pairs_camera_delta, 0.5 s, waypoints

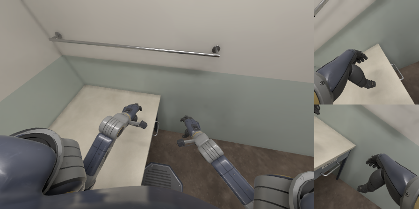R 156 142 629, -16 35 92, 1 -94 35, 80, tips 14 -1 124, 21 94 126, 4 94 125, -13 94 122, -27 93 108. L -109 72 606, 11 44 89, -11 90 -43, 80, tips 15 1 124, 21 -94 125, 4 -94 125, -12 -95 122, -27 -95 107. Base. Head 9 54. Camera 1526, 0 -58 -81

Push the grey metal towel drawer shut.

done
